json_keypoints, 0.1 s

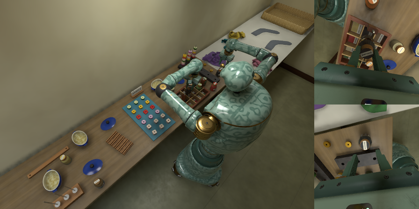R 371 -503 1000, 0 0 -100, -100 -2 0, 48. L 374 -52 1044, 0 0 -100, 98 18 0, 32. Base. Camera -43 697 1958, 41 -41 -82, -68 -73 2
{"right": {"points": [371.3, -503.2, 1120.4, 405.4, -502.6, 1000.4, 337.5, -503.8, 1000.3]}, "left": {"points": [375.0, -52.8, 1163.7, 400.1, -47.5, 1043.6, 348.9, -56.9, 1043.7]}, "base": [0.0, 0.0, 0.000]}

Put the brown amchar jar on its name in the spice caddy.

{"right": {"points": [372.6, -508.2, 1105.8, 406.6, -507.7, 985.9, 338.8, -509.0, 985.8]}, "left": {"points": [375.4, -45.9, 1154.2, 384.7, -43.6, 1034.2, 364.8, -47.2, 1034.3]}}
